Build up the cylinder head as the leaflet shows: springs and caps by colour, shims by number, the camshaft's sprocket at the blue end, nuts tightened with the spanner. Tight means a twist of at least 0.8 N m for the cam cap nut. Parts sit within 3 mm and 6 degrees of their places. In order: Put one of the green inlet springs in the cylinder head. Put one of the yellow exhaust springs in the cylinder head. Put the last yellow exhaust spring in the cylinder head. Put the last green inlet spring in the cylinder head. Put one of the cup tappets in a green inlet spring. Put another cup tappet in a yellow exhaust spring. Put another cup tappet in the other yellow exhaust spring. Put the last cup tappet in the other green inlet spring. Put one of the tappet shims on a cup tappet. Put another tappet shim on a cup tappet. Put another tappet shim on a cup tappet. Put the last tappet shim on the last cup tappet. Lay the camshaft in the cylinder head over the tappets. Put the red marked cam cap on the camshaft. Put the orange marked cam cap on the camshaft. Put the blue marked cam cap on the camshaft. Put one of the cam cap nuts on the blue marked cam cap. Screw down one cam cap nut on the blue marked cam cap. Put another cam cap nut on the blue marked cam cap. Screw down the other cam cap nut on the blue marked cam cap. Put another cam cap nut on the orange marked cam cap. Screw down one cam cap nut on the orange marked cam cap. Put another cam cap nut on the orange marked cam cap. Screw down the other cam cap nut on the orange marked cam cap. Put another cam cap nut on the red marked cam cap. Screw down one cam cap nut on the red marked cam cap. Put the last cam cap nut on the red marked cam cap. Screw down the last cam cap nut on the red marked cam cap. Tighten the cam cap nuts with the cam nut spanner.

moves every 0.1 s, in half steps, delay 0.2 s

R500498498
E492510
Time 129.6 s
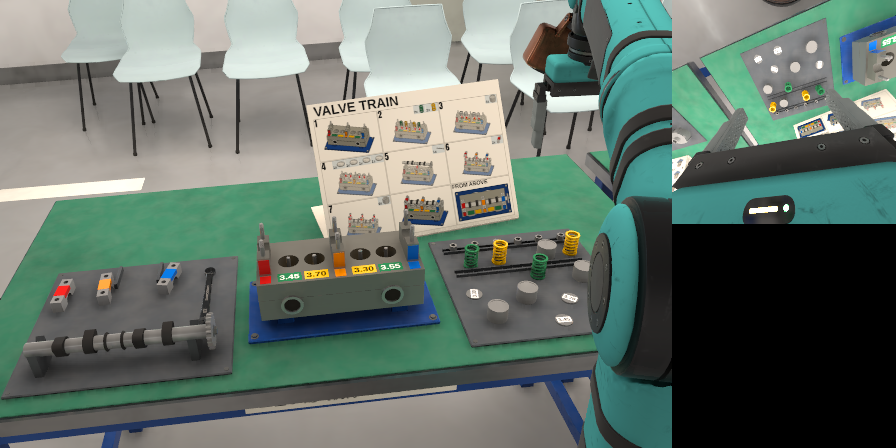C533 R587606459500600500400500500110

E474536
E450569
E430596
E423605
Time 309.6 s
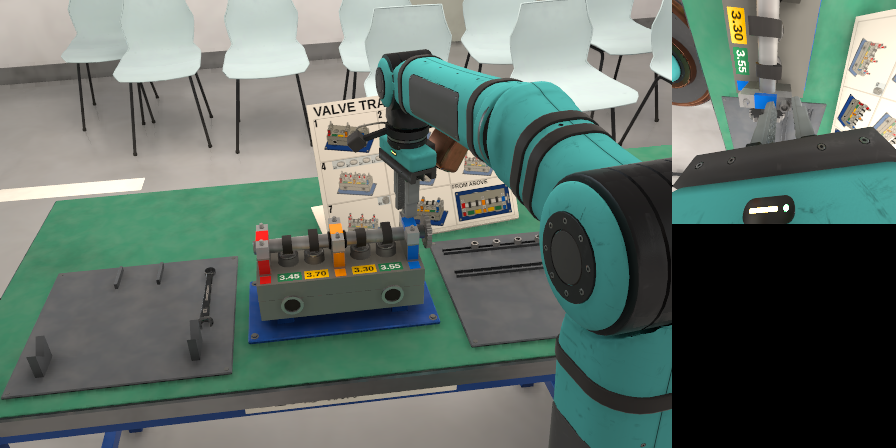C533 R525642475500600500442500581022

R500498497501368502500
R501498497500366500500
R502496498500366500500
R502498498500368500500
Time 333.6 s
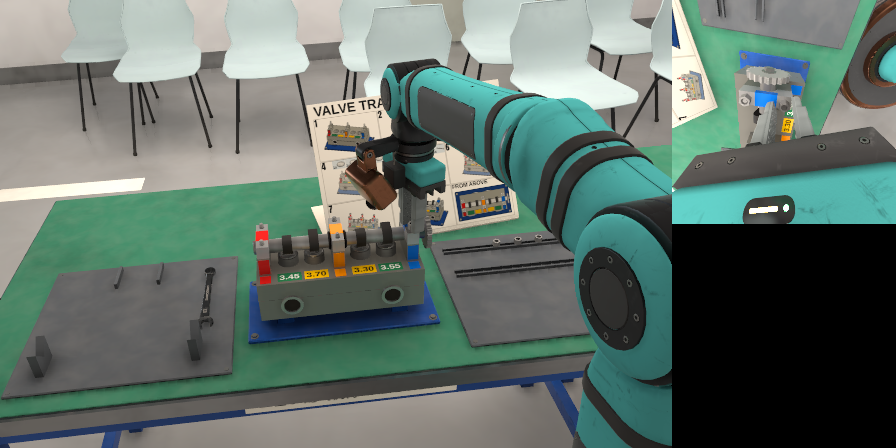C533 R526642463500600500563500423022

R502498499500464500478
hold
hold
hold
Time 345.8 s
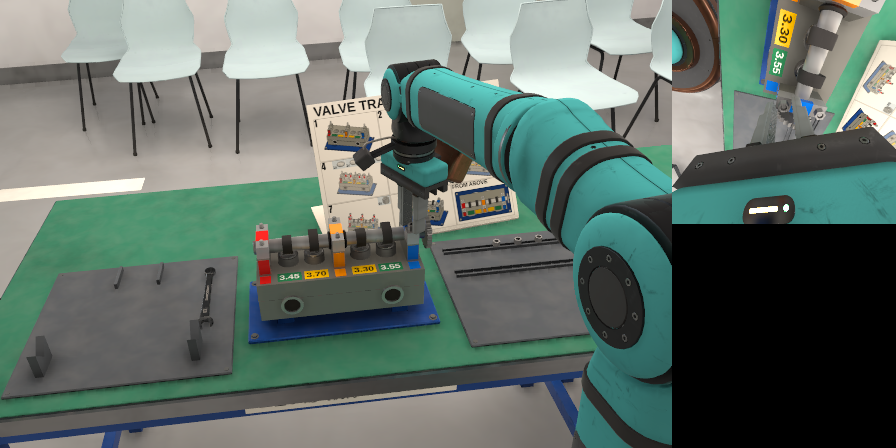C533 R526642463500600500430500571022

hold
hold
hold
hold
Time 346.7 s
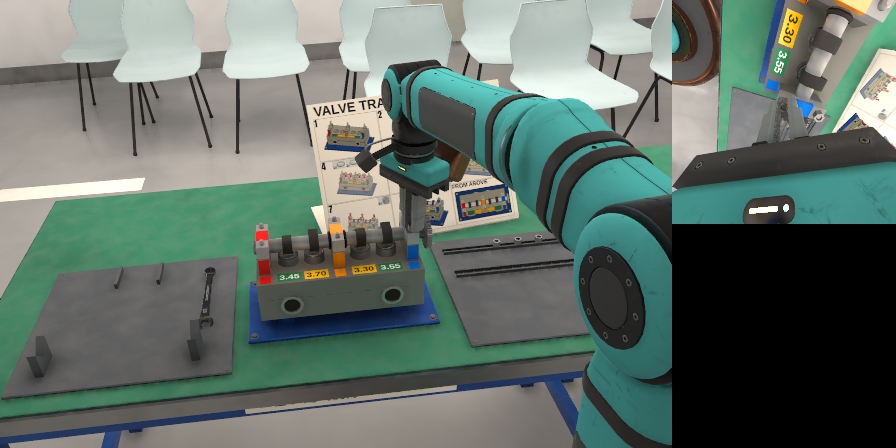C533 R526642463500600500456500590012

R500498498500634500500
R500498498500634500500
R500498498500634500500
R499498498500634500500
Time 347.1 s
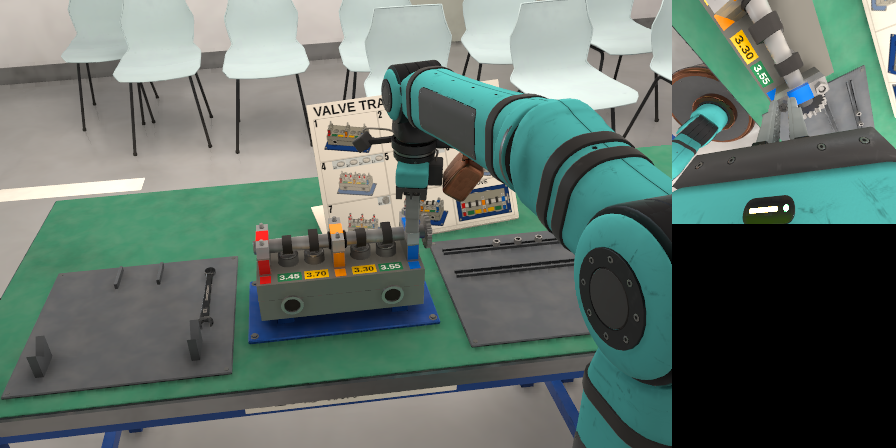C533 R526642463500600500537500593012

R499498498500626500500
R500498500500586500500
R500498500500542500500
R501498498
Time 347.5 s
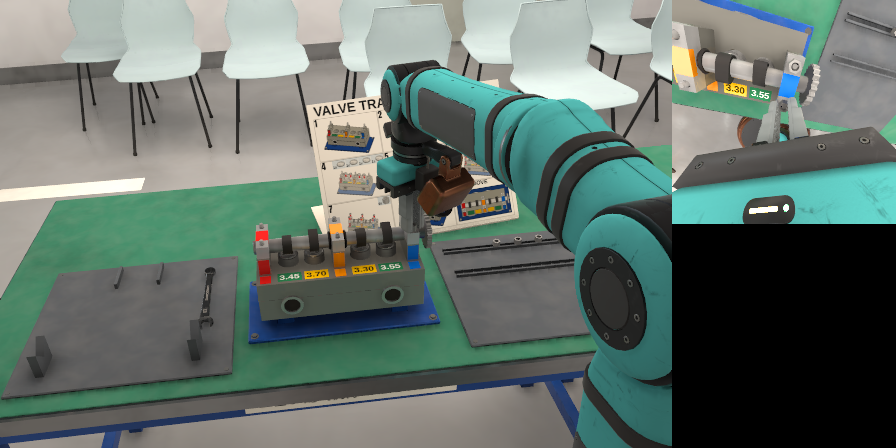C533 R526643463501600500591499542013

R501498498500496500500
hold
hold
hold
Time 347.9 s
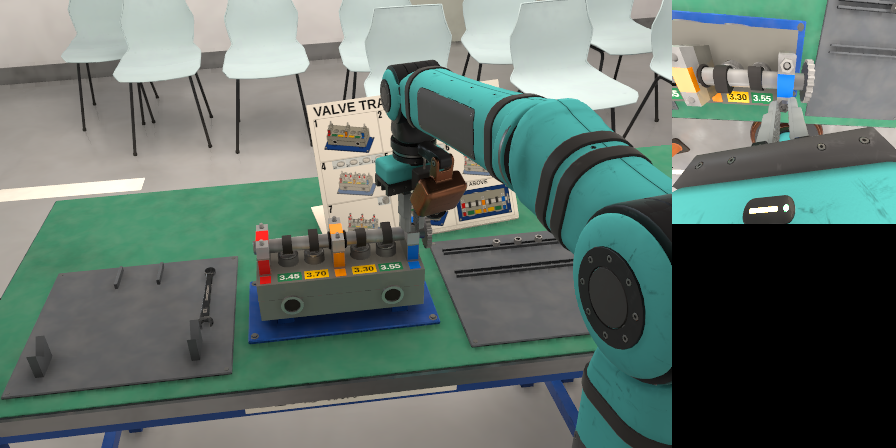C533 R526643463501600500592500540013

hold
R501498498502500501511
hold
hold
hold
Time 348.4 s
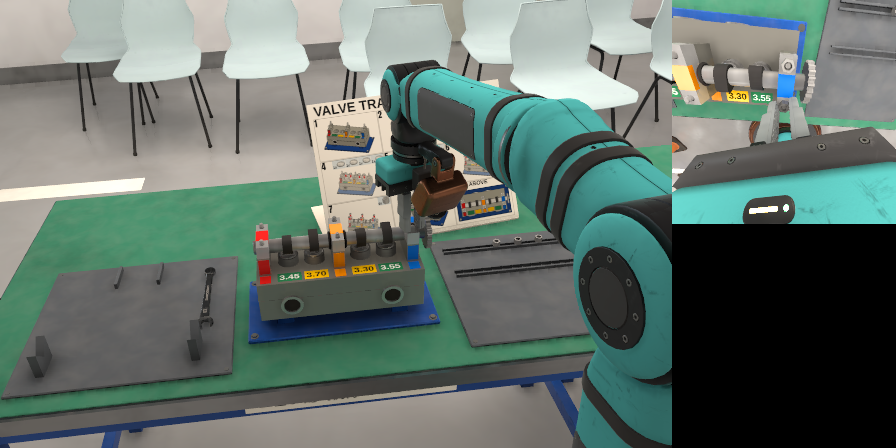C533 R526643463500600501591500541024

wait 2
R503476499499498502500
R505454502499490502500
R517448512500456500500
R529460522500418500500
R539482533500390500500
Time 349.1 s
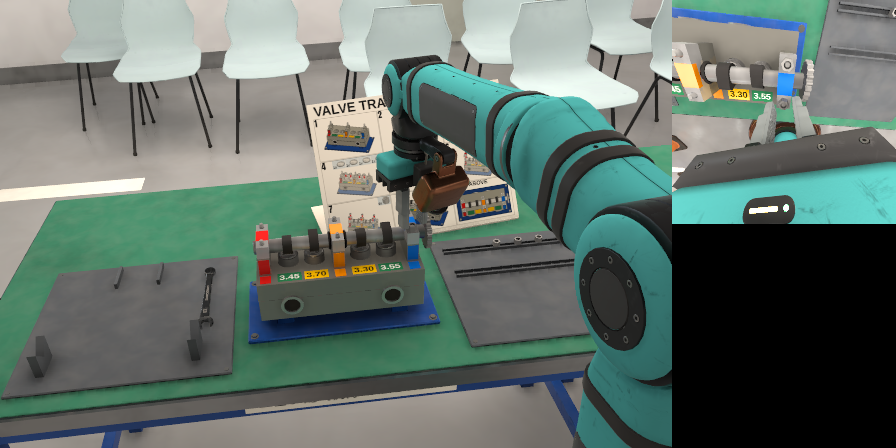C533 R527638463500600500590500544024

R545496537500382500503
R548510538501380499500
R546516537502378499500
R546522536502378499500
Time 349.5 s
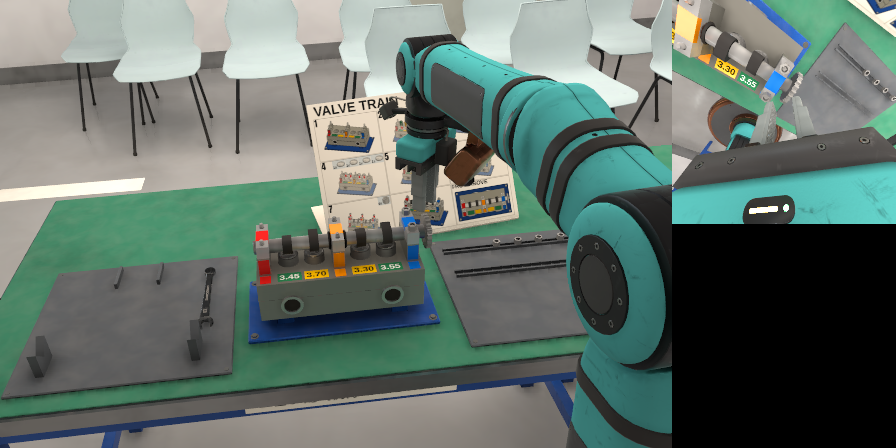C533 R534635469499600500544501590027

R545524535502380500500
R543528535502380500500
R542530534500380498500
R543530533501378498500
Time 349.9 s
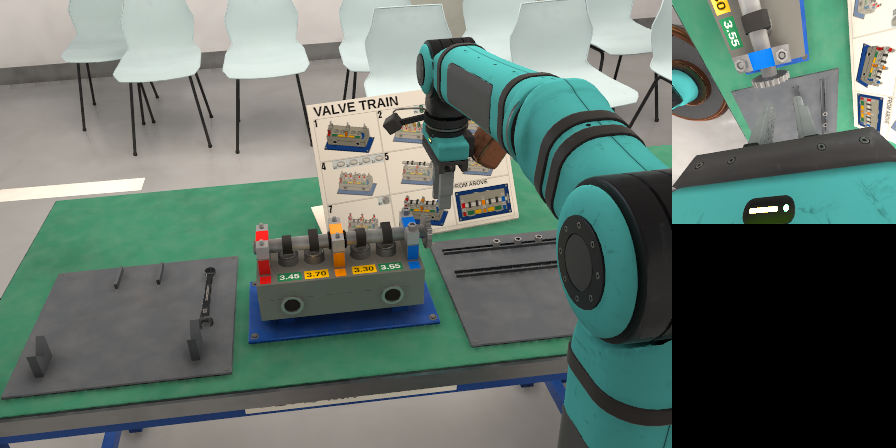C533 R542639476499600500470500595027

R543528533501378498500
R543530534501380501500
R543530534501380502500
R540532533500380500500
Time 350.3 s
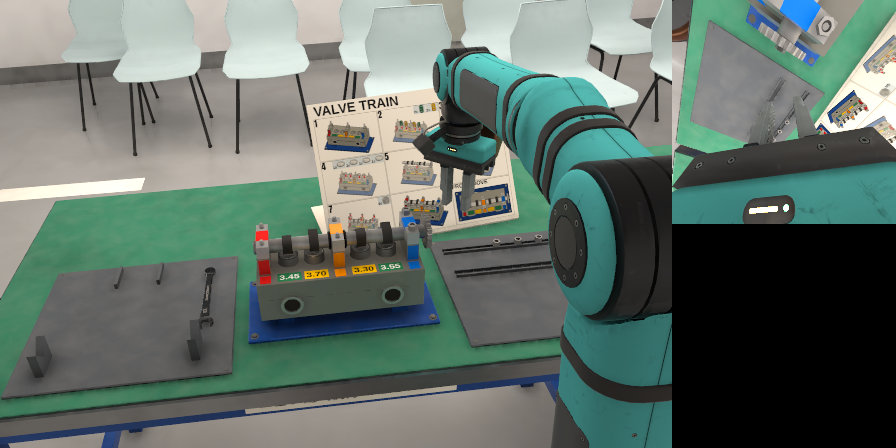C533 R549645483500600499413500549027

R541532534502380500500
R539534533502378500500
R542534533500376500500
R541536534500374500500
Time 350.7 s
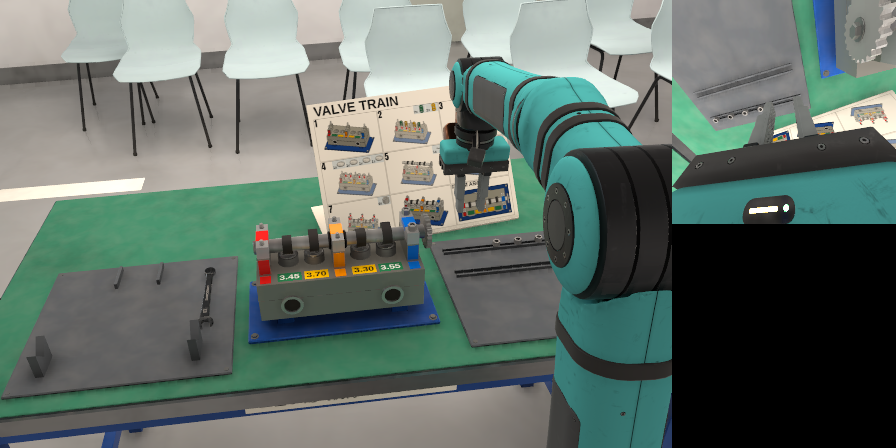C533 R557651489500600500403500476027

R541538534500374500500
R540540531500374500500
R538542531502374499500
R536542529502372499500
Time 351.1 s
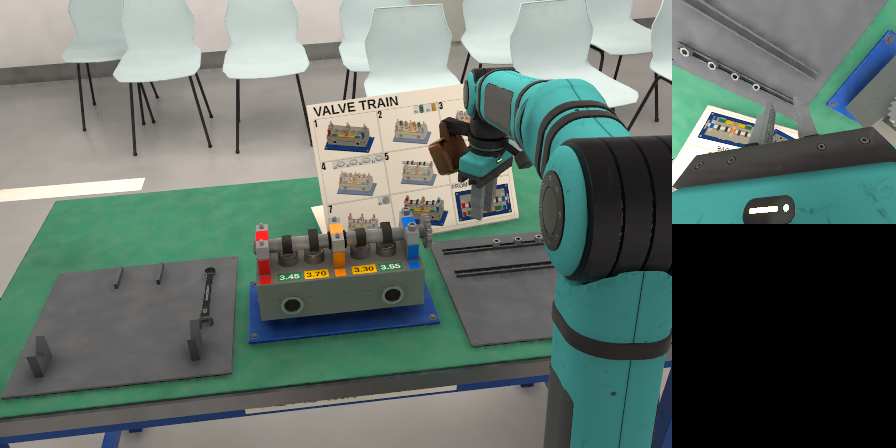C533 R564658495500600499449499414027

R534546529500372500500
R529546523500382500500
R521546518500406500500
R514536509500436500500
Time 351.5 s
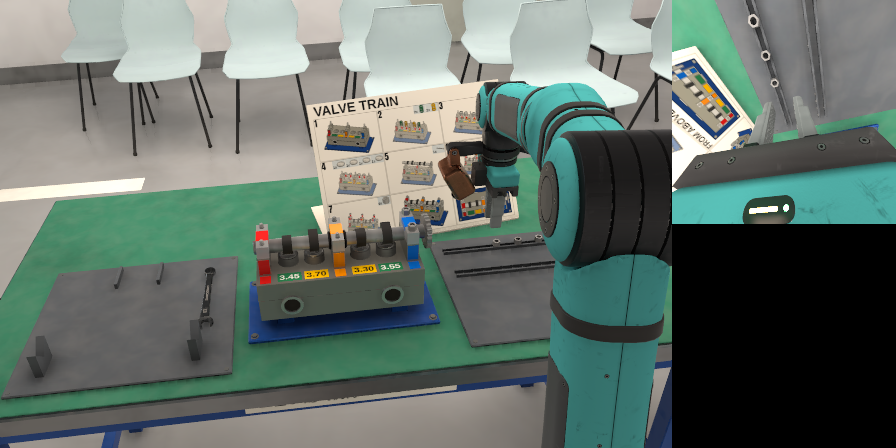C533 R571667501500600500525500403027

R507520504500468500500
hold
hold
hold
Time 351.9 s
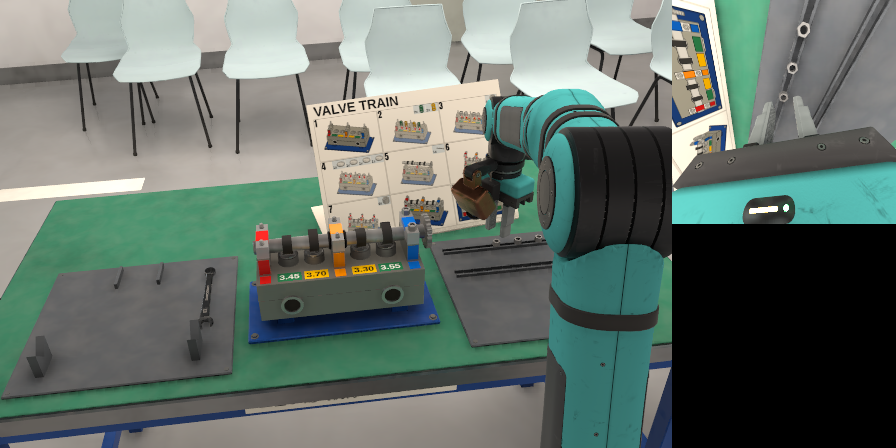C533 R573673503500600500559500419027

R498516499500498500500
R498532499
R500538497
R500528497
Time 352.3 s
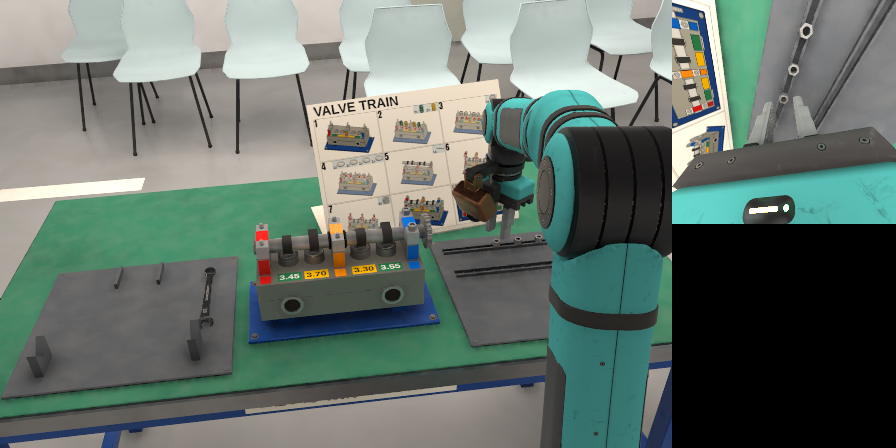C533 R573676503500600500560500420027

R500514497
hold
hold
hold
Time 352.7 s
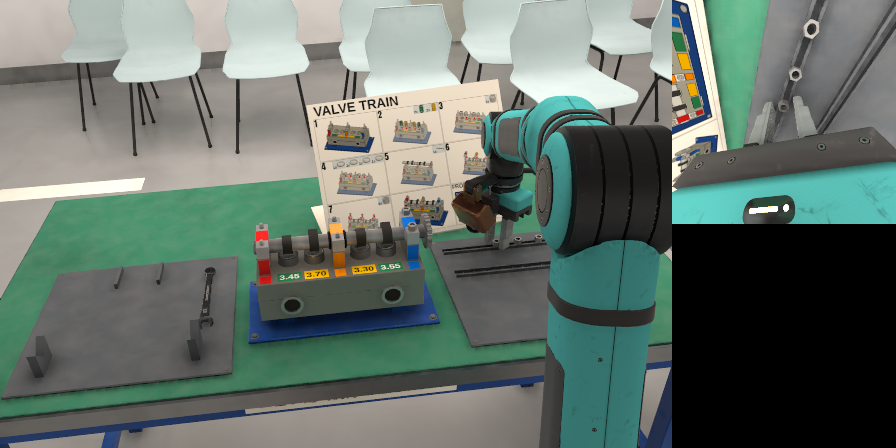C533 R573680503500600500560500420027

R501496498501500498473
hold
hold
hold
hold
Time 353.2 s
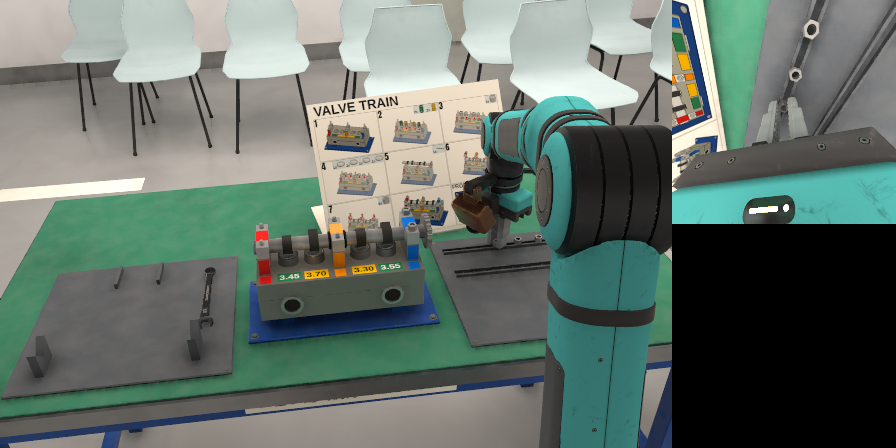C533 R573680503501600500560500420013

hold
R497474498500498500500
R492448497500494500500
R479410492500480500500
R462388484500466500500
R430384471500454500500
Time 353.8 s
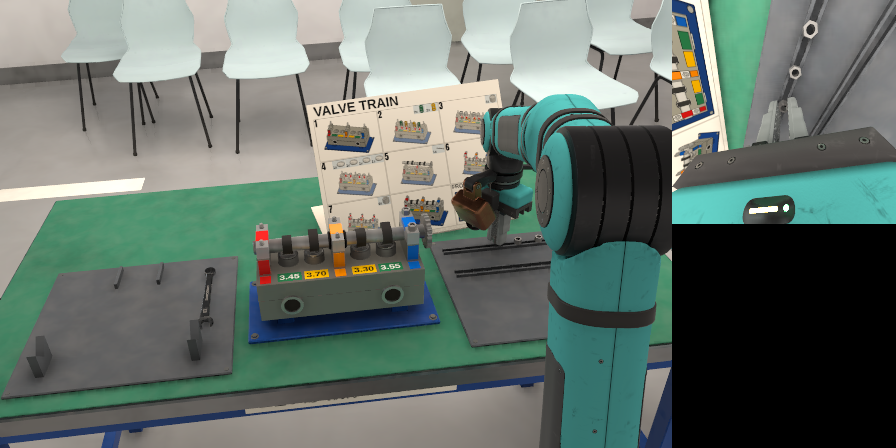C533 R572674503501600500562500421012

R402394461500448500500
R379416451500446500500
R368434448498446501500
R361446445498446501500
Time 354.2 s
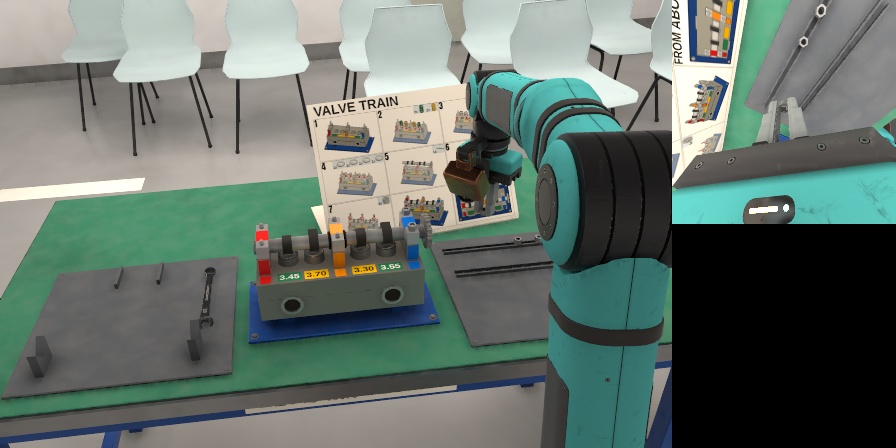C533 R559655498501600501581500442012

R359450444498446501500
R358452444501446502500
R358454442501446502500
R356460442499446502500
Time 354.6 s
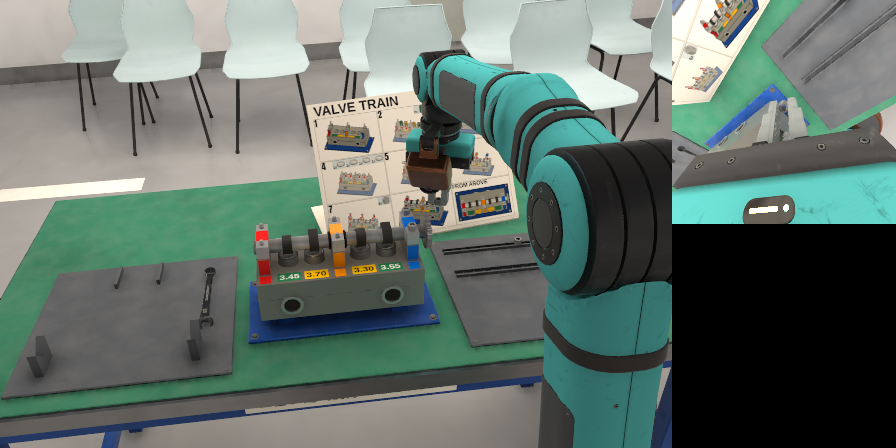C533 R535645488501600500596499472012

R358464443498446502500
R366476447498450502500
R381486452500456502500
R413502464500468502500
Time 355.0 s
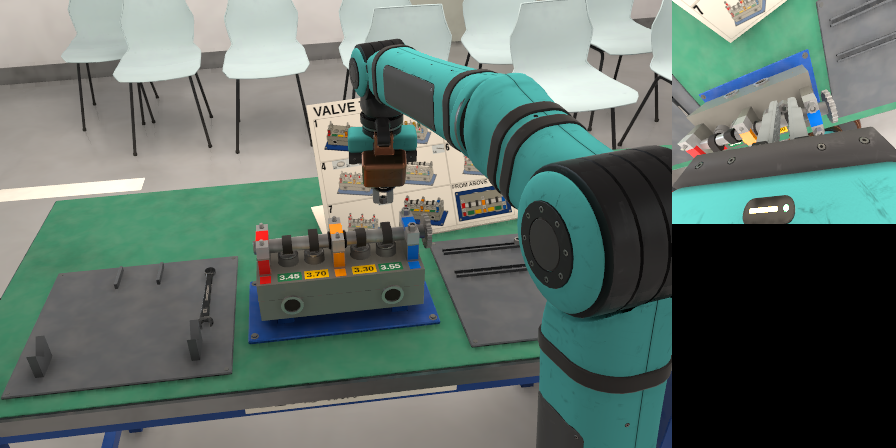C533 R509638478501600500600499505012

R447514477500480502500
R476514489
hold
hold
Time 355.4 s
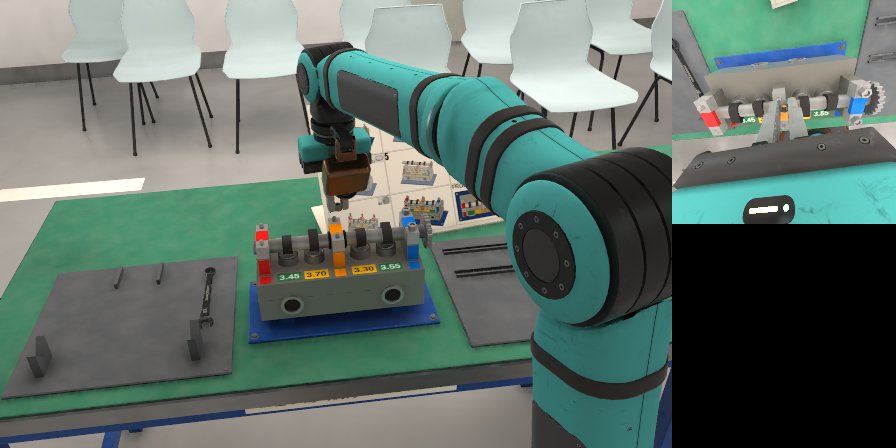C533 R494639472500600500597500524012

hold
R502502499
R502506499
R502508499
R502508499
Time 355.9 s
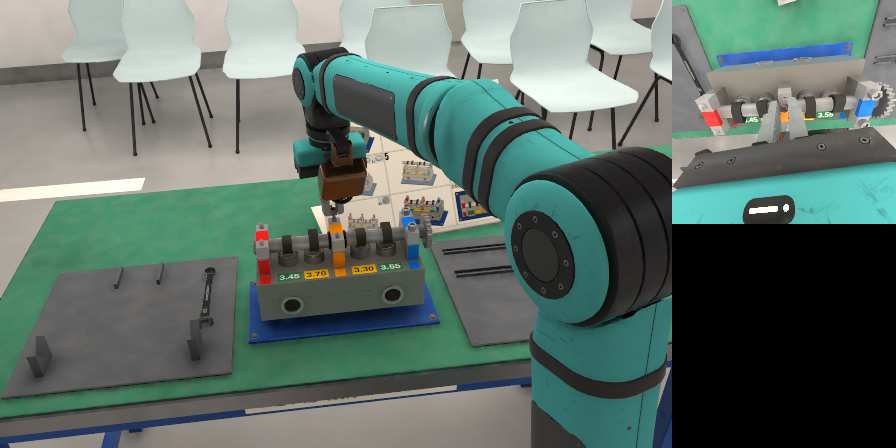C533 R494640472500600500597500524012

R503506497
R503506497
hold
R500500498
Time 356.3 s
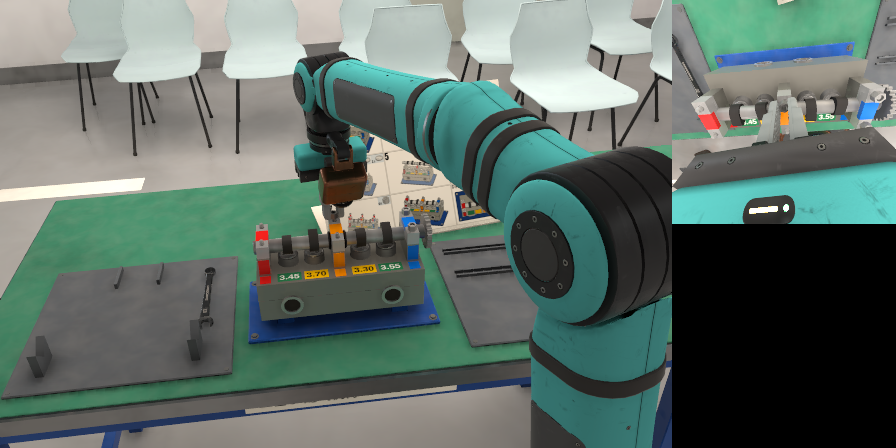C533 R494641472500600500597500524013

hold
hold
R500498498500546500500
R500498498500592500500
R500496498500624500500
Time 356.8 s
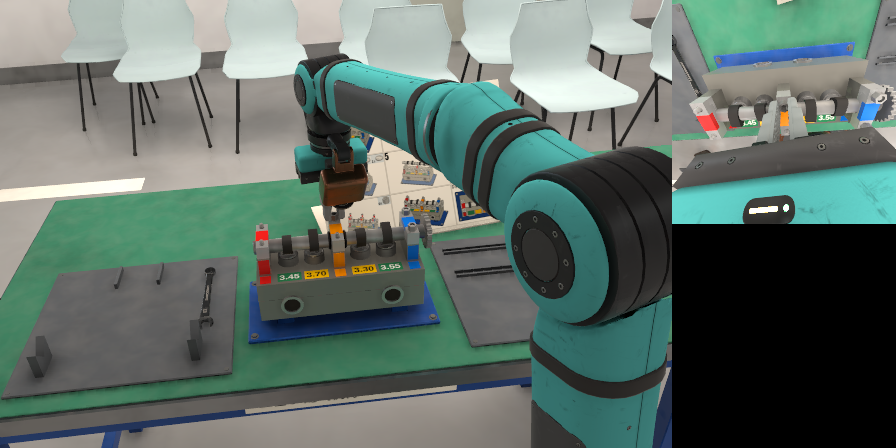C533 R494642472500600500598500518012

R500496498500628500500
R502496498500628502500
R501496497501630502500
R501496497501630502500
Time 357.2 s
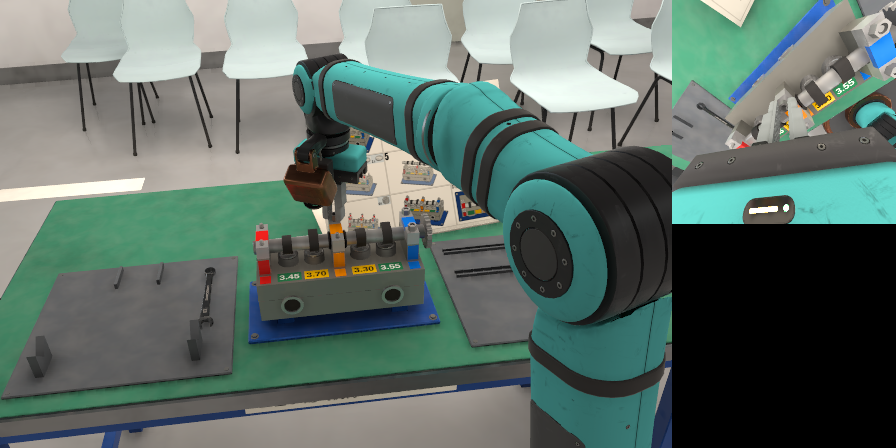C533 R494642472501600500582499443012

R500496497500630500500
R501496498500630500500
R501496496500630500500
R501496496502630502500
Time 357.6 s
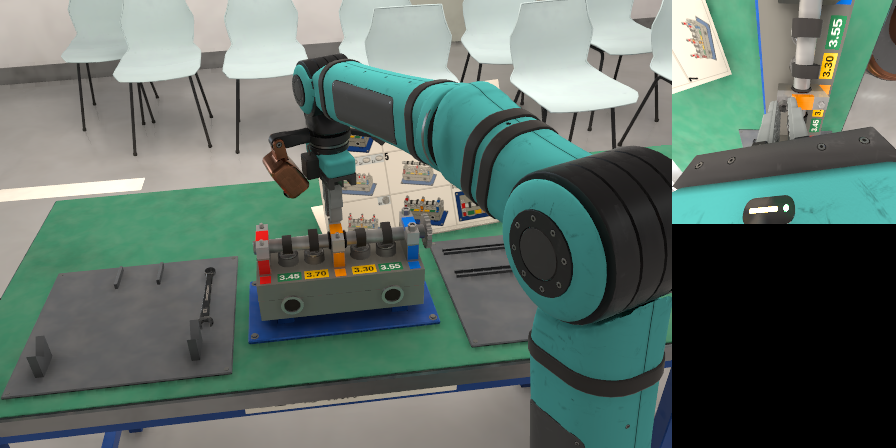C533 R494642472501600500515499401012

R500496496502630502500
R501496498500630500500
R501496497500630500500
R500496497500630500500
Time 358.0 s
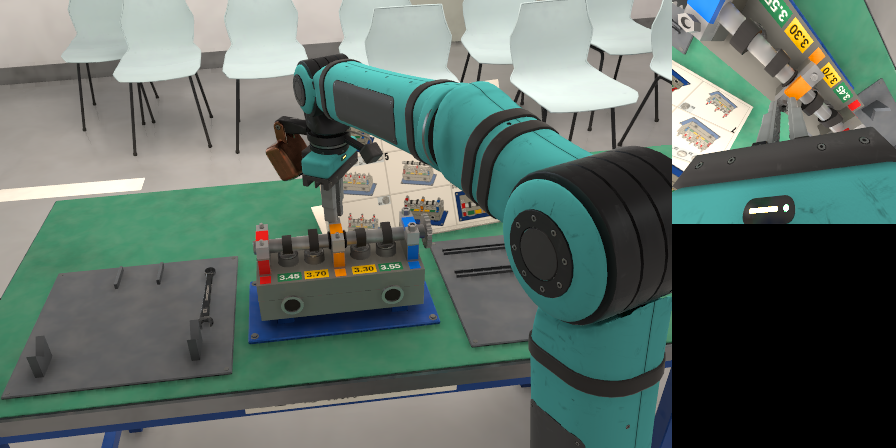C533 R494642472500600500439500421012

R500496497500630500500
R500496496500630500500
R501496496500630500500
R500496496500630500500
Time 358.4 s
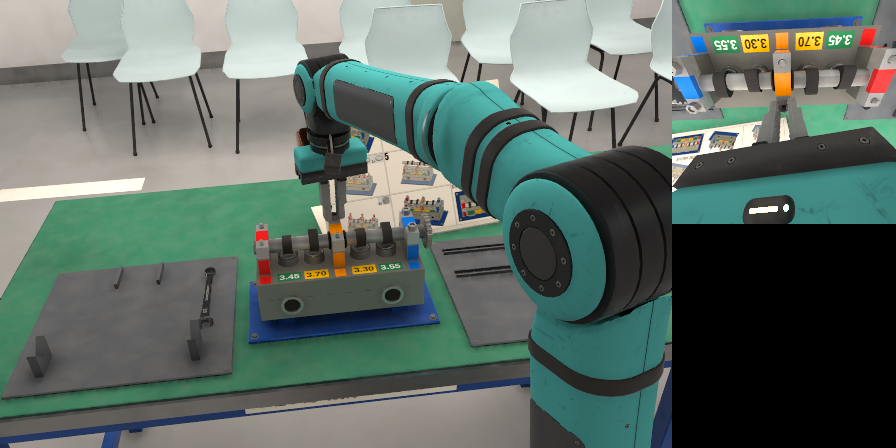C533 R494642472500600500400500491012

R500496496500630500500
R501496496500630500500
R501496497500630500500
R500496497500630500500
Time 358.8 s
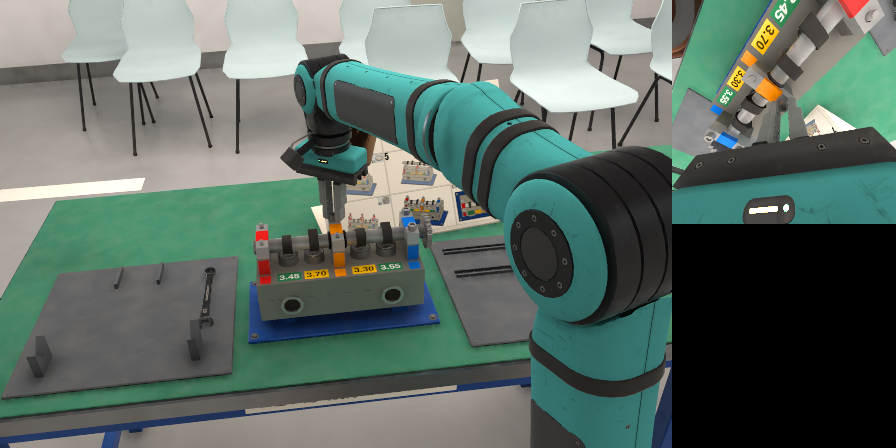C533 R494642472500600500425500566012

R500496497500630500500
R499496497500630500500
R500496498500630500500
R500496496500630502500
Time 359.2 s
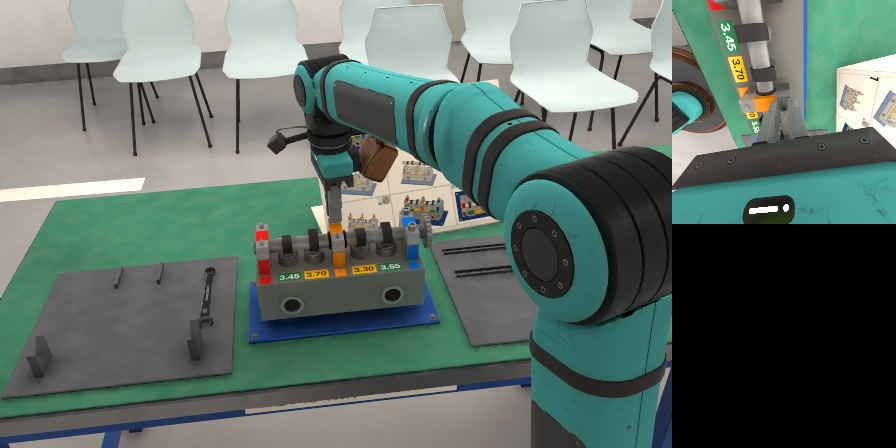C533 R494642472500600500497500600012

R500498498500630502500
R501496497501610502500
R501496497498566501500
hold
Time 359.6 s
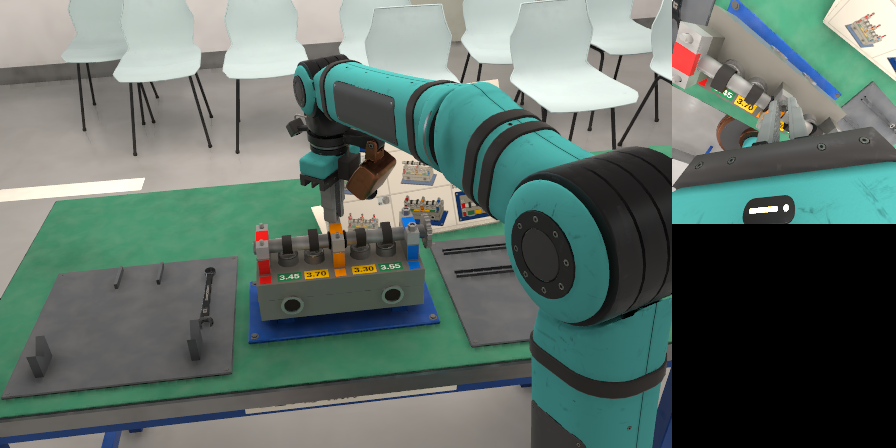C533 R494642472500600501569499573012

R500496497499506502500
hold
hold
hold
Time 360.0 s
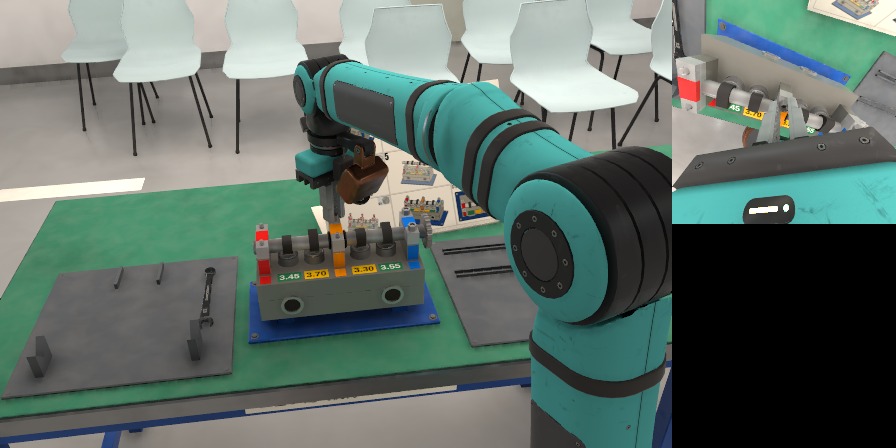C533 R494642472500600500577500564012

R500496497500498500510
hold
hold
hold
R503498500500478500500
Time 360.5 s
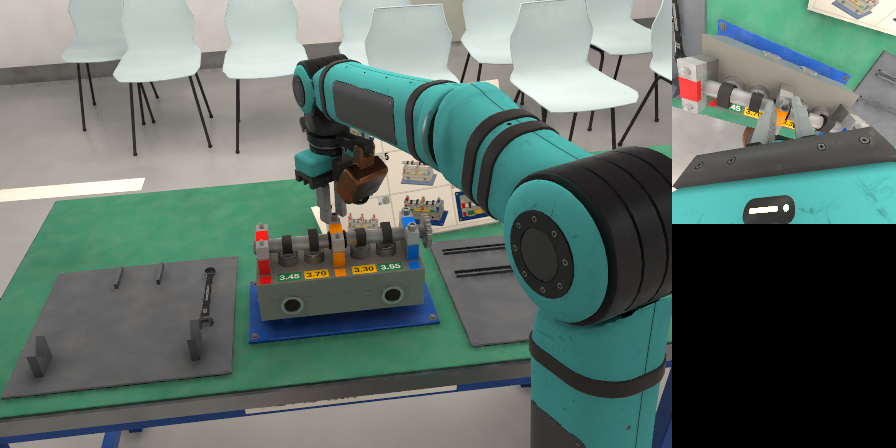C533 R494642472500600500577500564022

R501498498500436500500
R501498499500396500500
R503498497500374500500
R503498498500368500500
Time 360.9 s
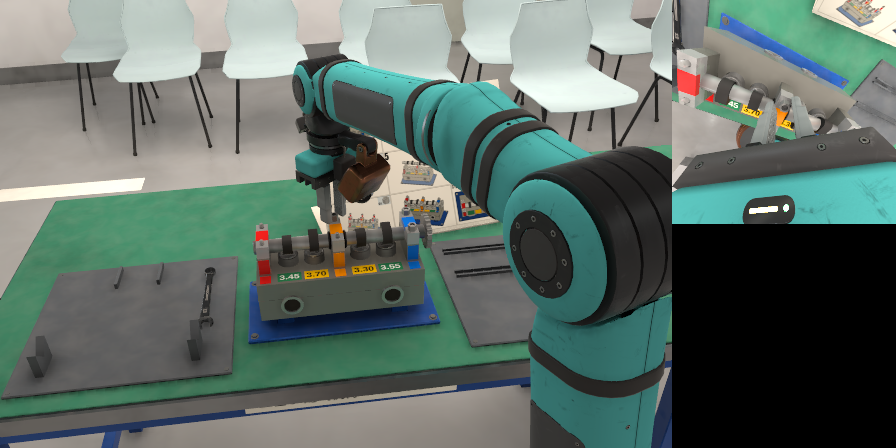C533 R494642472500600500560500580022

R501498497500366500500
R502496498500366500500
R502496498500368500500
R502496499500368500500
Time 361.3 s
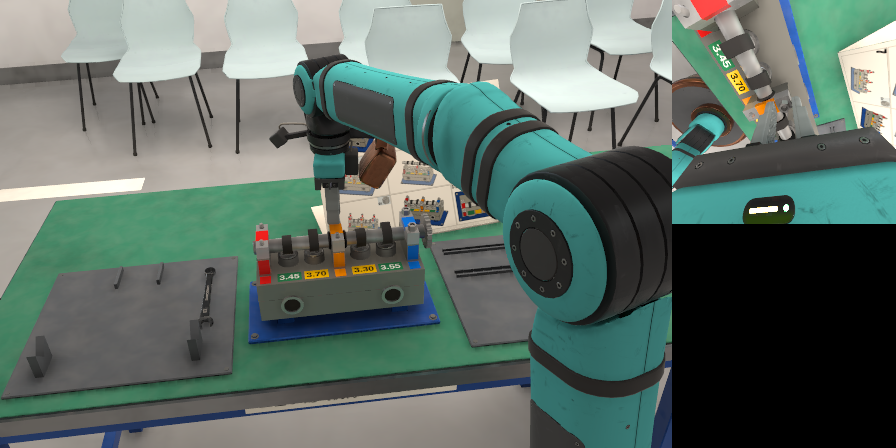C533 R494642472500600500483500598022

R501498498500368500500
R501498498502368501500
R502498496501368502500
R503496496501368502500
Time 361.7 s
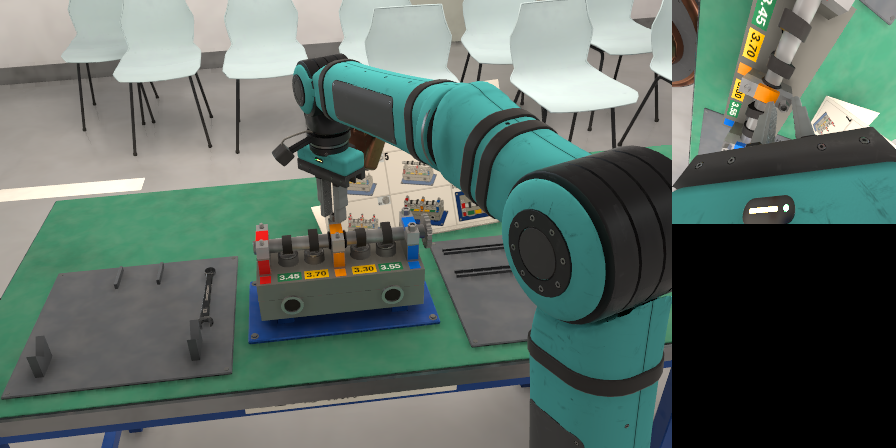C533 R494642472501600500416501554022

R501496498500366500500
R502498500500366500500
R502498498500368500500
R503498499500368500500
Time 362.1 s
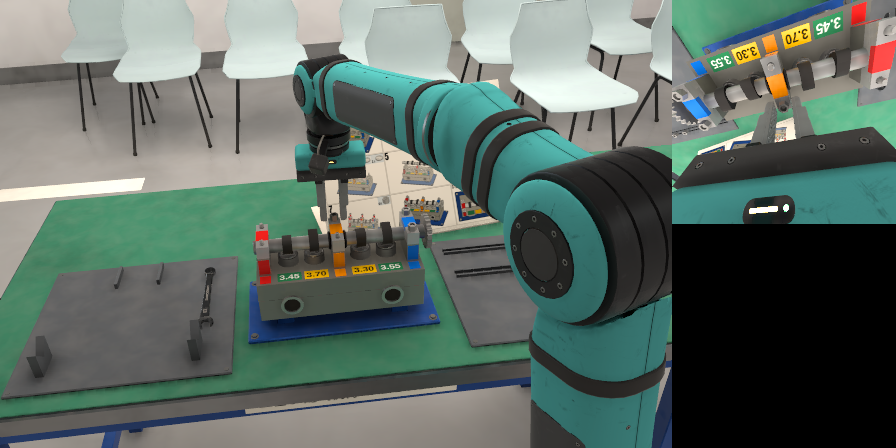C533 R494642472500600500404500474022

R502496497500368500500
R501496499500368500500
R502498499498368501500
R502498499498368501500
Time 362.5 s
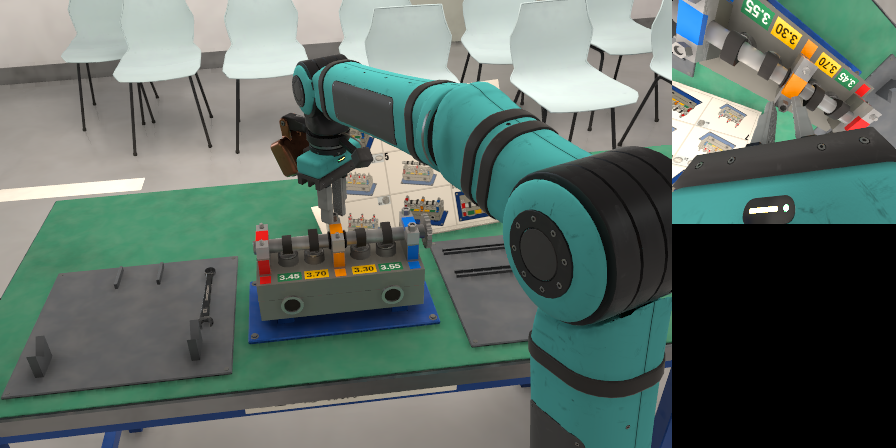C533 R494642472501600500454500411022

R502498498500368500500
R502496498500368500500
R503496497500366500500
R503498499500366500500
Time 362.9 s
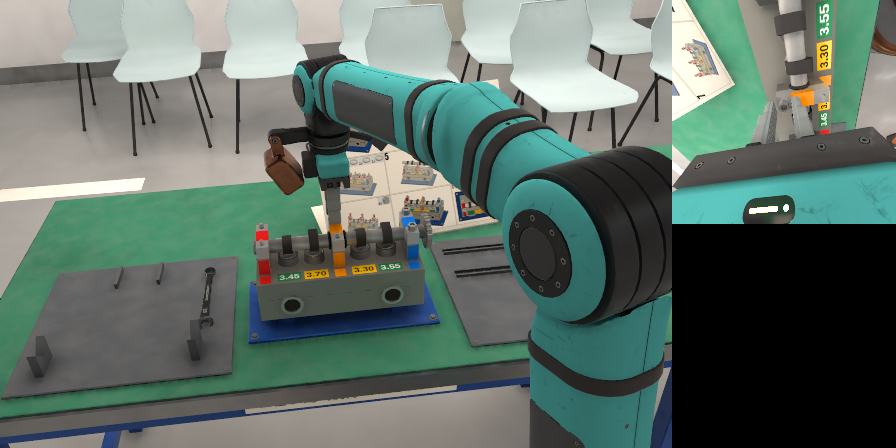C533 R494642472500600500535500406022

R501498498500380500500
R502498499500424500500
R501498497500466500478
hold
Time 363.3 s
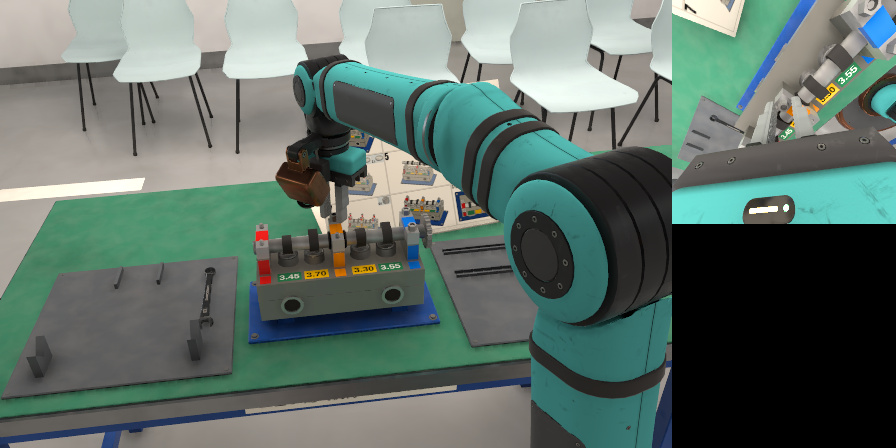C533 R494642472500600500591500459022

R501496497
hold
hold
hold
R501496497500546500500
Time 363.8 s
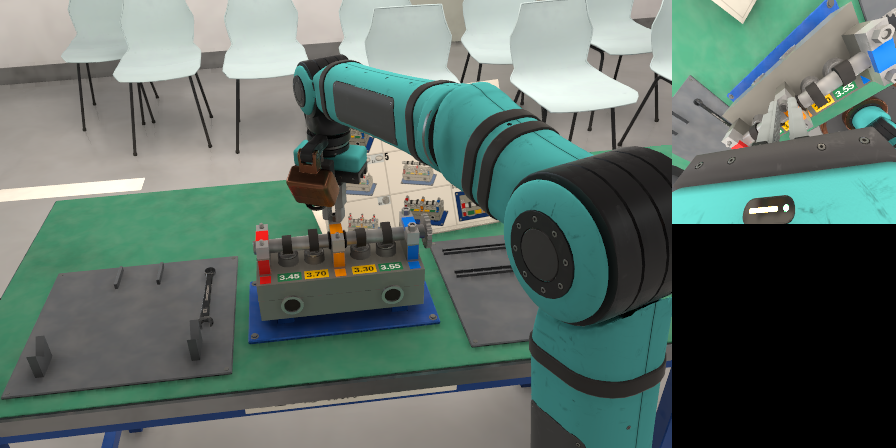C533 R494642472500600500594500466012

R501496497500590500500
R501496497500622500500
R502496499500628500500
R501496499500628500500
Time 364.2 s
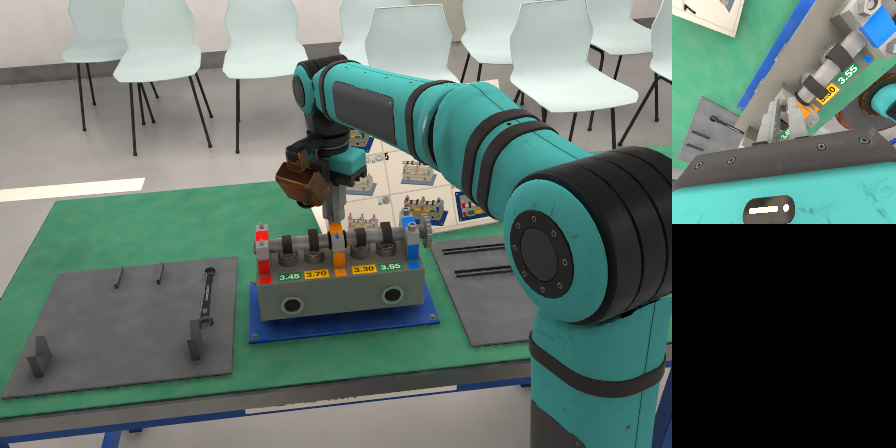C533 R494642472501600500570500429012

R501496498502630501500
R501496496502630501500
R503496496502630500500
R502496496500628500500
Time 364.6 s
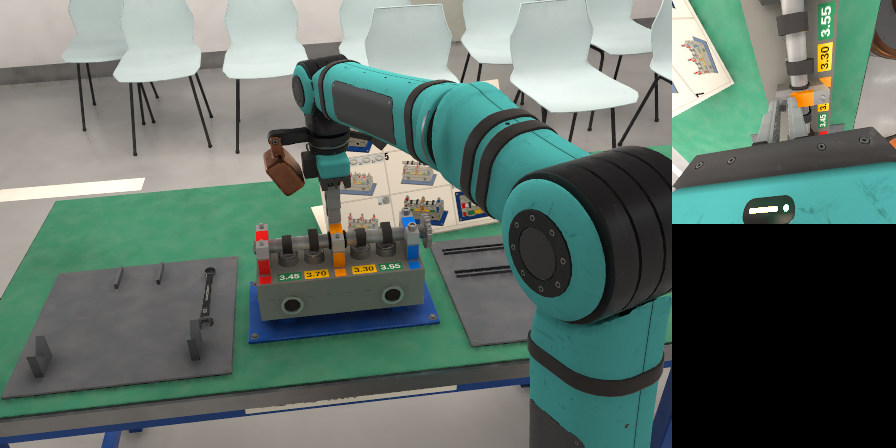C533 R494642472501600500497500400012

R501496498500628500500
R501496497500630500500
R502496496501630502500
R501496496501630501500
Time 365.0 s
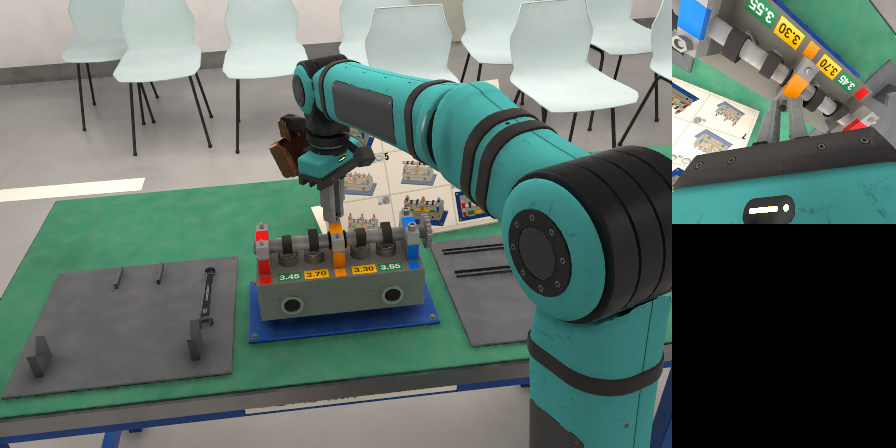C533 R494642472500600500426500433012

R500496496500630500500
R501496496500630500500
R500496496500630500500
R500496496500628500500
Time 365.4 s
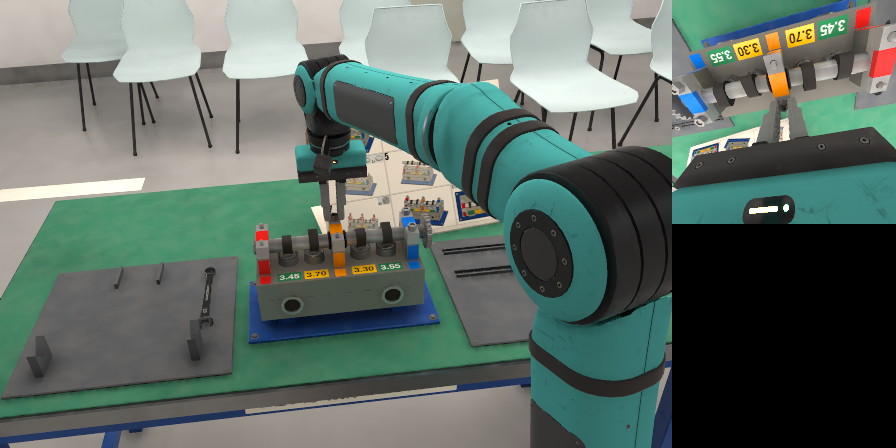C533 R494642473500600500400500509012

R501496496498628501500
R500496496498628501500
R499496496498630501500
R500496497500630500500
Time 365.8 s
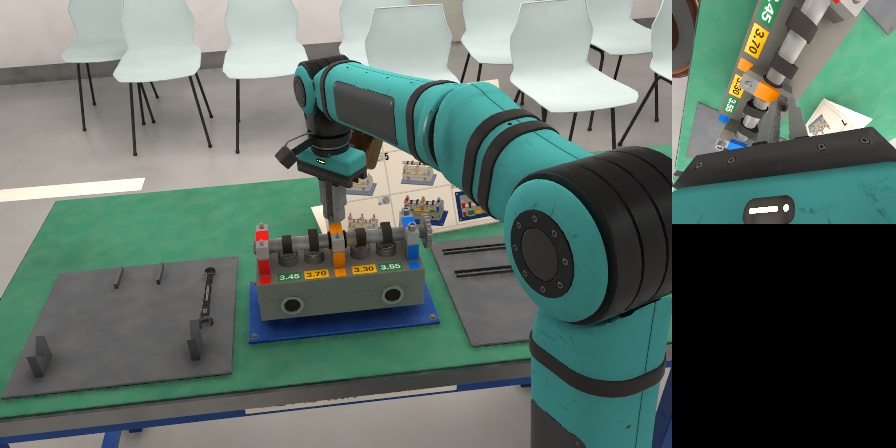C533 R494642472500600500437500578012

R499496497500630500500
R499496498499630502500
R498496496500630502500
R500496498500630502500
